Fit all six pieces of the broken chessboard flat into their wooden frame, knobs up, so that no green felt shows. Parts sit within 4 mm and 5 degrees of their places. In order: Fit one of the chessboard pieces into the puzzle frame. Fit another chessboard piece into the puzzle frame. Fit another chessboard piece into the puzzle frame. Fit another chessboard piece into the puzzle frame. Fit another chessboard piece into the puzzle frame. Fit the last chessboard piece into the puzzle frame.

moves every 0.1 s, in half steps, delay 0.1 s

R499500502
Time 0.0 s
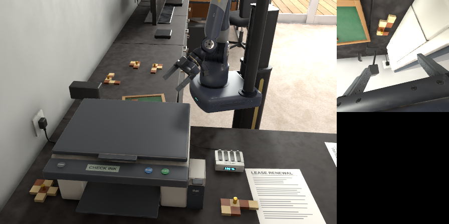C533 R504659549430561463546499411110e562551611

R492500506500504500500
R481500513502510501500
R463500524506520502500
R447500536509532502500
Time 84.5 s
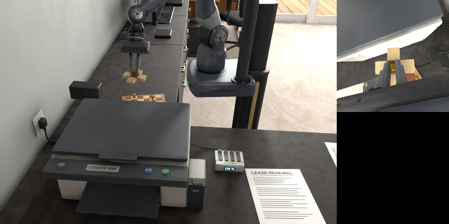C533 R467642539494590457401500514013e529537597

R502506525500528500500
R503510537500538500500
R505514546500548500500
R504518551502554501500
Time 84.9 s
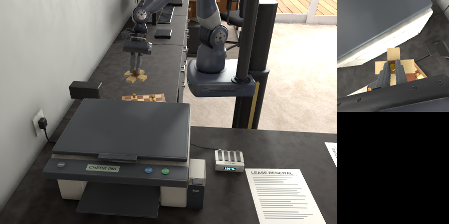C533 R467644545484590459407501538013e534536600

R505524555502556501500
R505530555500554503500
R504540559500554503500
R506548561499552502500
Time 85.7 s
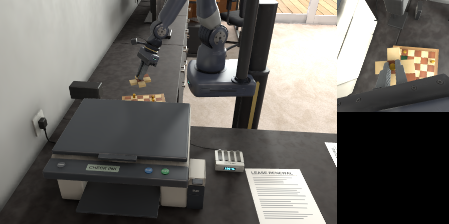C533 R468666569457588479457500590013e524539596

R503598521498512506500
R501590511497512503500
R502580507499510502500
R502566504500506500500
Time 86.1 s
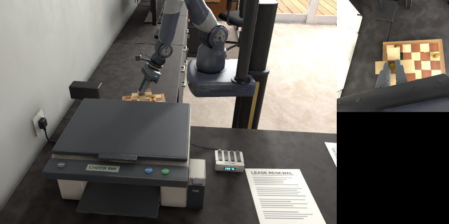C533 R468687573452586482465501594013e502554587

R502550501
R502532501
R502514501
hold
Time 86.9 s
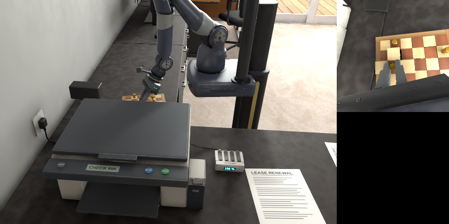C533 R468699574451586483468501595013e492565583

R499522504
R500518503
R502512501
R502510501
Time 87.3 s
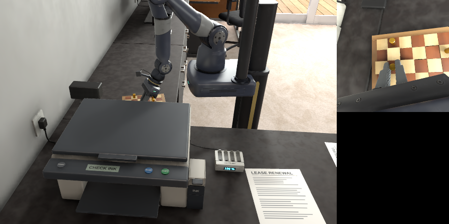C533 R467703574451586483467501595013e488569582

R502510501
hold
hold
hold
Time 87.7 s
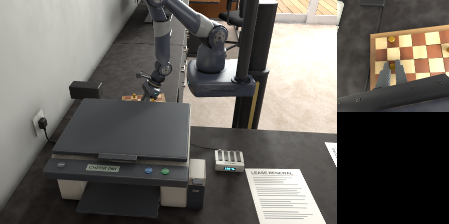C533 R467705574451586483467501595013e487571581

R502502501
R503506500
R503506500
R502504501
hold
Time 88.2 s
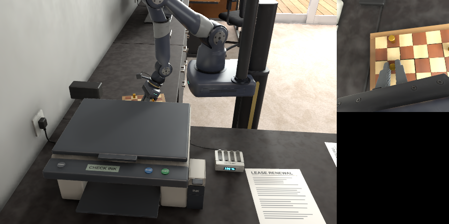C533 R467706574451586483467501595013e487572580

hold
R502502501500500497510
R502502501500500497508
R500502503500500500500
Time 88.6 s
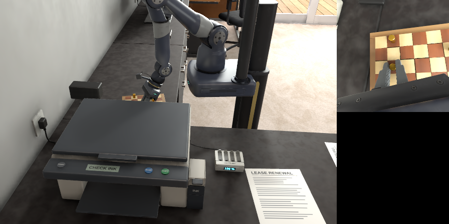C533 R468706574452586483467501595022e487572581

hold
R502490501
R504476501
R507456504
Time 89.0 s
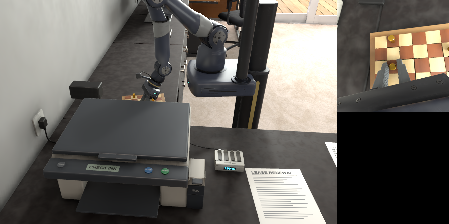C533 R468704574452586483467501595021e488570581

R515432507
R525412511500500500540
R536402513500500500540
R538410514500500500540
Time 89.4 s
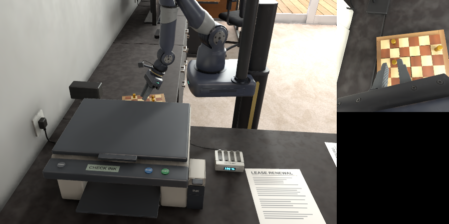C533 R473686576452586483467501595032e504552588

R536424513500500500540
R529444512500500500540
R519464509500500500540
R512480505500500500540
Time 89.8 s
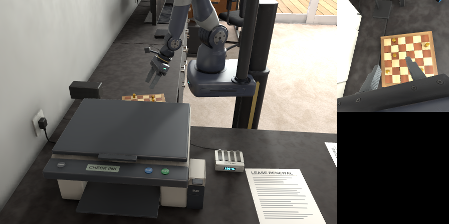C533 R479673578452586483467501595068e522540596

R506492502500500500540
R500498500500500500533
hold
R499500502
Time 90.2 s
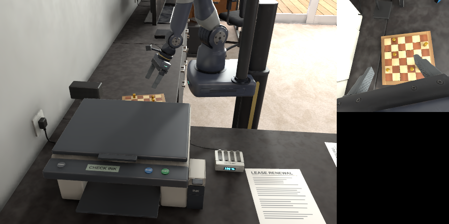C533 R480672578452586483467501595104e524540596

hold
hold
hold
hold
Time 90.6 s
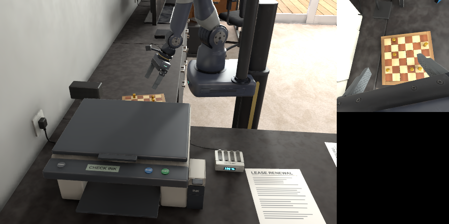C533 R480673578452586483467501595110e524540596

hold
R500500500
hold
hold
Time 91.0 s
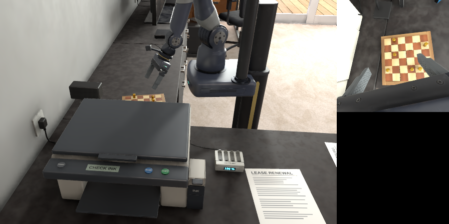C533 R480673578452586483467501595110e523540596

hold
hold
hold
hold
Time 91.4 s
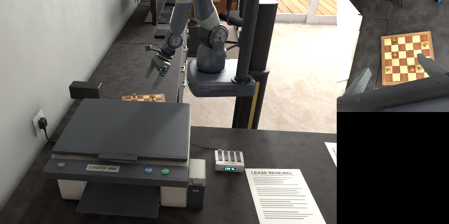C533 R480673578452586483467501595110e523540596

done
